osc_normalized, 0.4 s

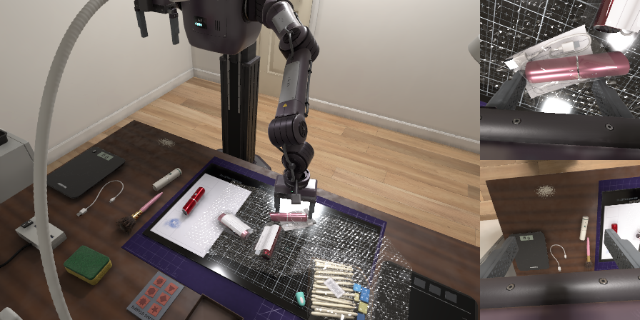R 441 38 418, 0 0 -100, 0 100 0, 110. L 535 554 27, -4 6 -100, 27 -96 -7, 84. Camera 1142 708 716, -68 -38 -63, -50 87 1

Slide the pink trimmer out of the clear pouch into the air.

[0.002, 0.002, -0.001, 0.000, 0.000, 0.000, -1.00, 0.000, 0.000, -0.002, 0.000, 0.000, 0.000, -0.53]
